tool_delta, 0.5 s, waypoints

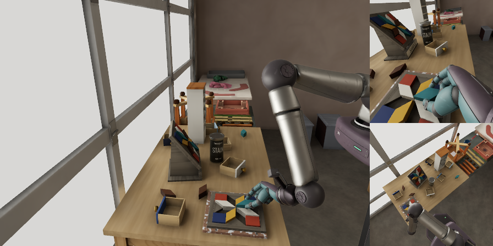R 201 588 753, -69 71 15, 18 -2 98, 15, tips 15 26 124, 15 68 125, 6 44 63, -11 43 56, -22 42 51. Base. Camera 628, -1 35 94, 100 4 0

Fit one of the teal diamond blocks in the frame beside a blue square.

R498500500500500500507t500494500i500506501m500500500r500500500l500500500 B500500500
